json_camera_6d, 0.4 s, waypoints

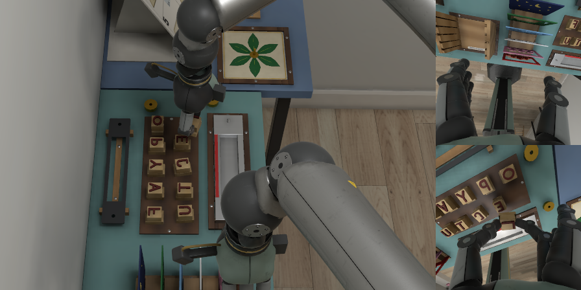R -48 -49 1381, -5 50 87, 32 -81 49, 21, tips 0 -21 144, 23 87 141, 0 18 146, -23 88 140. L 31 196 1026, -5 55 84, -9 -83 54, 126, tips 0 76 145, 23 -74 147, 0 -74 147, -23 -74 147. Base. Camera 1214, 5 -55 -84
{"right": {"position": [-0.048, -0.049, 1.381], "rotation": [-0.947, -0.298, 0.119, 0.317, -0.814, 0.487], "gripper": 0.021, "thumb": [0.000, -0.021, 0.144], "index": [0.023, 0.087, 0.141], "middle": [0.000, 0.018, 0.146], "ring": [-0.023, 0.088, 0.140]}, "left": {"position": [0.031, 0.196, 1.026], "rotation": [-0.995, 0.050, -0.088, -0.090, -0.835, 0.543], "gripper": 0.126, "thumb": [0.000, 0.076, 0.145], "index": [0.023, -0.074, 0.147], "middle": [0.000, -0.074, 0.147], "ring": [-0.023, -0.074, 0.147]}, "base": [0.000, 0.000, 0.000]}

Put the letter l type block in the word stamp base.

{"right": {"position": [-0.009, 0.002, 1.352], "rotation": [-0.516, -0.735, 0.439, 0.856, -0.435, 0.277], "gripper": 0.006, "thumb": [0.000, -0.009, 0.140], "index": [0.023, 0.083, 0.143], "middle": [0.000, -0.002, 0.138], "ring": [-0.023, 0.083, 0.143]}, "left": {"position": [0.030, 0.196, 1.026], "rotation": [-0.995, 0.051, -0.087, -0.091, -0.835, 0.543], "gripper": 0.126, "thumb": [0.000, 0.076, 0.145], "index": [0.023, -0.074, 0.147], "middle": [0.000, -0.074, 0.147], "ring": [-0.023, -0.074, 0.147]}, "base": [0.000, 0.000, 0.000]}
